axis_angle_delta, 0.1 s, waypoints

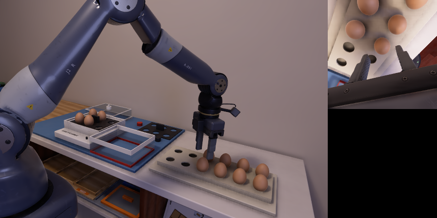R 480 -317 99, 0 0 -100, -64 -77 1, 56. Base. Camera -139 -481 426, 85 44 -29, 48 -88 6

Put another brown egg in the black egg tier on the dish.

position: 0.0 0.1 -3.5; rotation: 0.44 -0.90 0.07 0.3
base: 0.0 0.0 0.0
